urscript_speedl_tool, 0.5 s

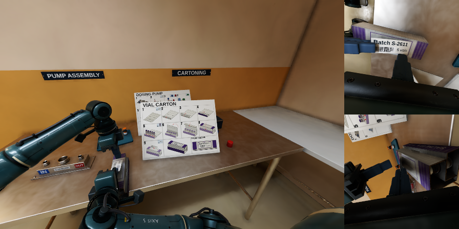R -213 372 299, -29 33 90, 10 94 -32, 0. L -228 354 369, 10 99 4, -31 -1 95, 0. Base. Camera 460, 0 41 91, 100 0 0

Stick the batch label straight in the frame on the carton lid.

speedl(in_tool([0.000, 0.002, -0.003, 0.00, 0.02, 0.01]), a=5) # right
rq_move(255) # right
speedl(in_tool([0.003, -0.001, 0.008, 0.00, 0.00, 0.00]), a=5) # left
rq_move(255) # left
set_base([0.000, 0.000, 0.000])
